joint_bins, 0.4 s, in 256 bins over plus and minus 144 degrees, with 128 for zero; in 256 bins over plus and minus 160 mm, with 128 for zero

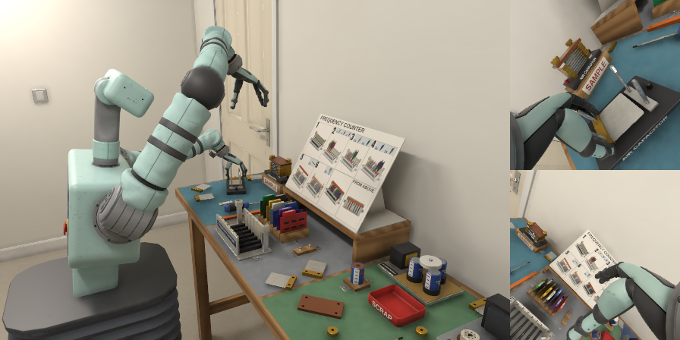R joints 152 37 -92 71 -105 106 -149, 477 38 454, 0 -1 -100, 100 0 0, 81, tips 13 -10 103, 18 89 104, 3 90 105. L joints 54 57 -5 44 99 -88 -17, 613 521 40, -3 -4 -100, -93 37 1, 51, tips 12 -7 105, 17 -70 106, 3 -70 105. Torso joints 210. Base. Camera 13 -1033 658, 39 86 -33, 91 -42 -2

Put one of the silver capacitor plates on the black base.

128 128 128 128 128 128 128 255 128 128 128 128 128 128 128 128 128 128 128 128 127 128 129 127 114 128 128 128 128 128 128 128 128 128 128 128 128 128
